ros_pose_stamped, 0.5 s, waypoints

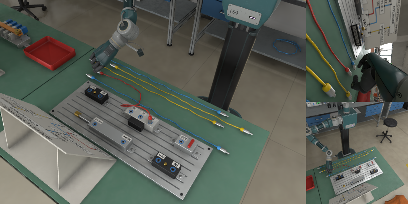R 499 -444 37, 12 -59 -80, 99 17 2, 14, tips 17 26 107, 17 67 108, 7 44 74, -10 40 66, -22 39 59. Base. Camera 1082 217 782, -56 -35 -75, -56 83 3
pose: {position: {x: 0.4987, y: -0.4441, z: 0.0368}, orientation: {x: 0.614, y: 0.722, z: -0.199, w: 0.250}}
gripper: {position: 0.0142}
thumb: {thumb_x: 0.0168, thumb_y: 0.0264, thumb_z: 0.1067}
index: {index_x: 0.0171, index_y: 0.0675, index_z: 0.1079}
middle: {middle_x: 0.0066, middle_y: 0.0438, middle_z: 0.0738}
ring: {ring_x: -0.0098, ring_y: 0.0401, ring_z: 0.0661}
little: {little_x: -0.0216, little_y: 0.0387, little_z: 0.0595}
base: {forward: 0.0000, left: 0.0000, turn_left: 0.000}

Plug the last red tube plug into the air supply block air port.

pose: {position: {x: 0.4952, y: -0.4358, z: 0.0124}, orientation: {x: 0.589, y: 0.695, z: -0.261, w: 0.319}}
thumb: {thumb_x: 0.0169, thumb_y: 0.0265, thumb_z: 0.1067}
index: {index_x: 0.0178, index_y: 0.0677, index_z: 0.1077}
middle: {middle_x: 0.0066, middle_y: 0.0439, middle_z: 0.0734}
ring: {ring_x: -0.0098, ring_y: 0.0401, ring_z: 0.0657}
little: {little_x: -0.0214, little_y: 0.0386, little_z: 0.0595}
